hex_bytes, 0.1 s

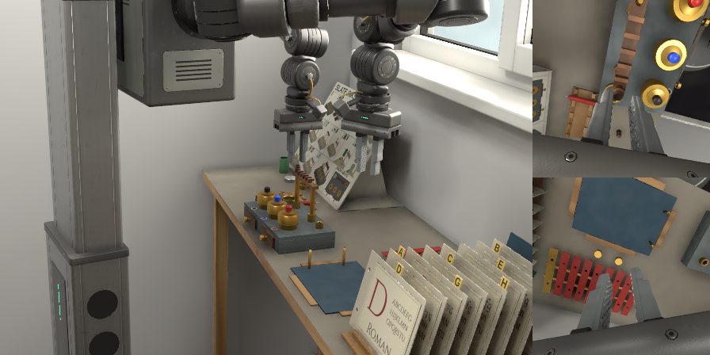R 217 448 1498, 0 100 0, -77 0 64, 22. L 89 527 1830, 0 100 0, -94 0 -34, 19. Base. Camera 701, 1 30 95, 100 -3 0

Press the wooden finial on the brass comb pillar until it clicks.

800800800800800800CCC800800800800800800FD2800800800
